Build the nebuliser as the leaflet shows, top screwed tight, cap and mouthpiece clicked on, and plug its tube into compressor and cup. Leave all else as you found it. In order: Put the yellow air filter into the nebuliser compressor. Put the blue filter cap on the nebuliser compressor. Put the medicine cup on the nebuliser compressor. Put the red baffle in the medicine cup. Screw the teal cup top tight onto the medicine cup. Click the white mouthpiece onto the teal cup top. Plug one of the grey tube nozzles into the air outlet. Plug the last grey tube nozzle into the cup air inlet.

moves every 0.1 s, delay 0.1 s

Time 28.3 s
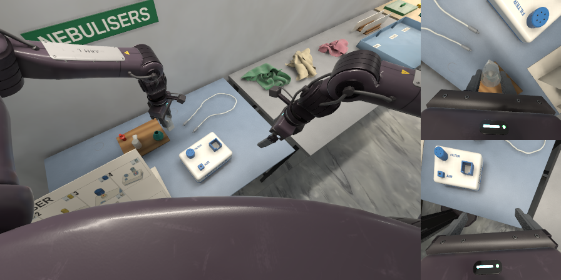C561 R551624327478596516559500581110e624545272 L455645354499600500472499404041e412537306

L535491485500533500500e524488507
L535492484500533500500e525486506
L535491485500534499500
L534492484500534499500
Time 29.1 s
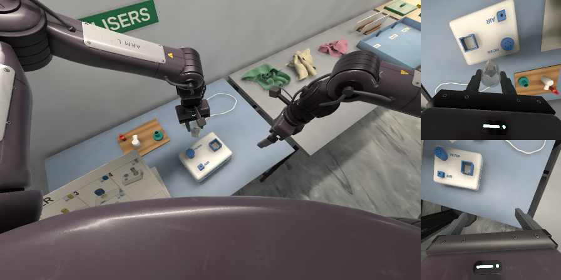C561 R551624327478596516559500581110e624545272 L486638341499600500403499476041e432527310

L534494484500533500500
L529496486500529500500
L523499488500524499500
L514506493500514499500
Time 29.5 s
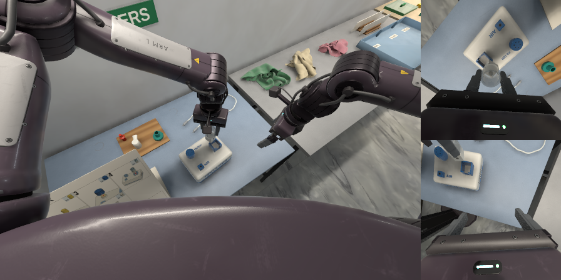C561 R551624327478596516559500581110e624545272 L501636335499600500403499525041e445523309

L505511497500505500500
L500509499500501500500
hold
hold
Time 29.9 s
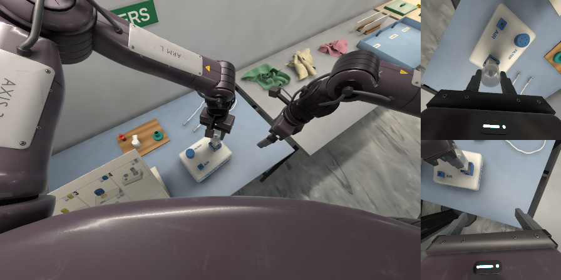C561 R551624327478596516559500581110e624545272 L505640333499600500407500538041e449525310

hold
hold
hold
L498499499
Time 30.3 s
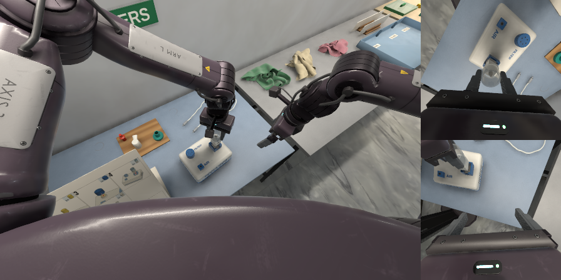C561 R551624327478596516559500581110e624545272 L505640333500600500407500538041e449525310

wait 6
L498499499
hold
hold
hold
L499507500
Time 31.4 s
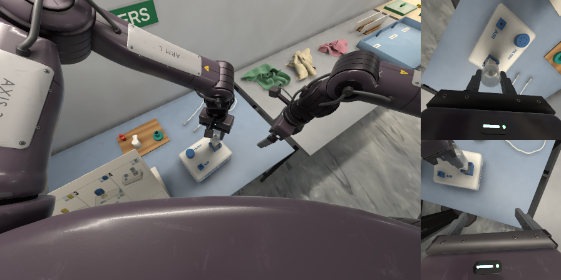C561 R551624327478596516559500581110e624545272 L505640333500600500407500538041e449525310

L499514500501501500500
L499515500
L499511499
L498506498
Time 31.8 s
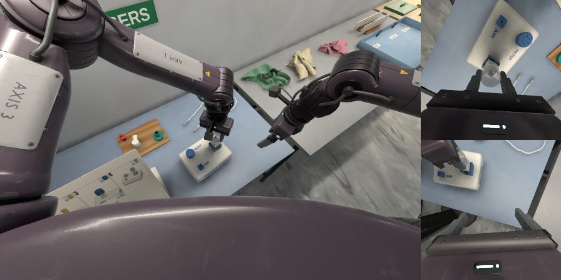C561 R551624327478596516559500581110e624545272 L505645334500600500408499538041e450528310

hold
hold
L499506499
L499512499e500517504
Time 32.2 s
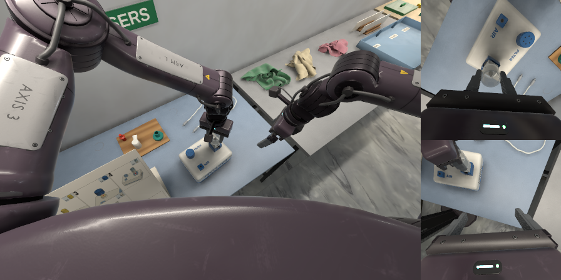C561 R551624327478596516559500581110e624545272 L505646334500600501408499538041e450529311

L499513498e499518504
L499510499
L499505499
hold
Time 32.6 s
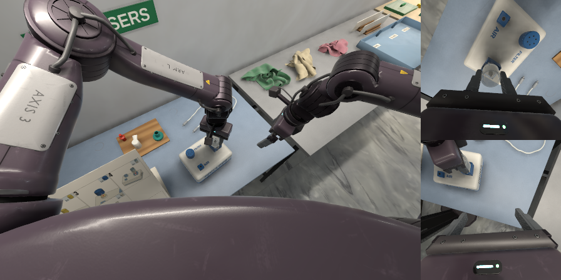C561 R551624327478596516559500581110e624545272 L505652334500600500408499538041e450535312

hold
hold
L499500499500500500513
hold
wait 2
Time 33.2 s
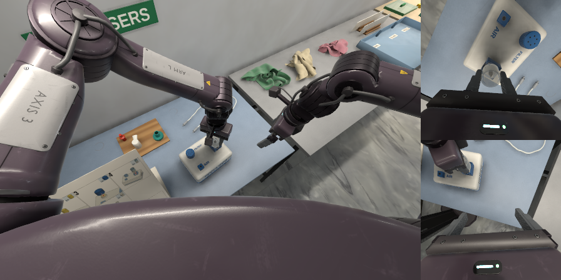C561 R551624327478596516559500581110e624545272 L505652334499600501408499538041e450535312

hold
hold
L499497499
L499487498
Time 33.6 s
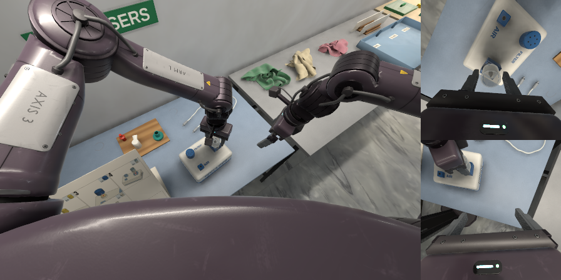C561 R551624327478596516559500581110e624545272 L505652334499600500408499538054e450535312

L496477499500498500480
L482477501500491499500
L466482504499484499500
L452489506499477499500
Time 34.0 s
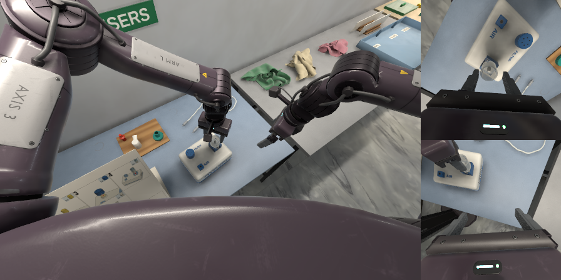C561 R550624327478596516559500581110e623545272 L502645334500600501406500533054e444530311

L442494507499472500500
L439497508499470500500
L440498508499470500500e449510488
L440500507499471500500e452512485
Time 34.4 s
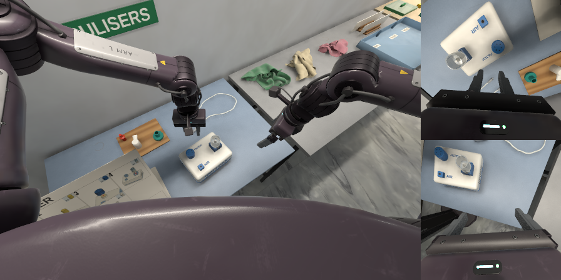C561 R551624327478596516559500581110e624545272 L479641338501600499400501493034e424529308

L439502507499471500500e457508482
L440504508499472499500e460513480
L441505509500473499500e463516479
L440508508499474500500
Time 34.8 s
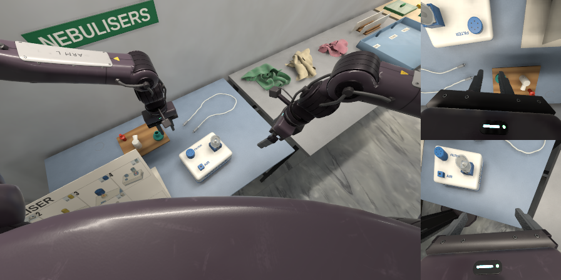C561 R551624327478596516559500581110e624545272 L453642342502600498413501451034e403534300

L441510508499475500500
L442512508500476499500e478517482
L442512508500476499500e482519484
L442513508499476499500e487515488
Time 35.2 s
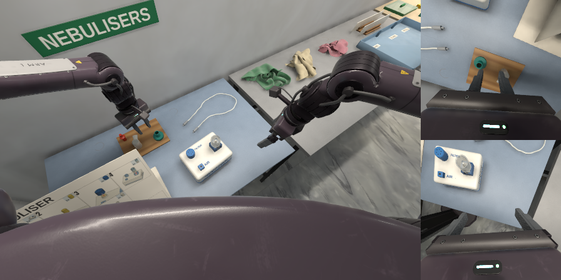C561 R551624327478596516559500581110e624545272 L427647346504600499438501422034e390540291

L444513508499477499500e494511494
L449512507499479500500
L456509506500482500500
L469506504500487500500
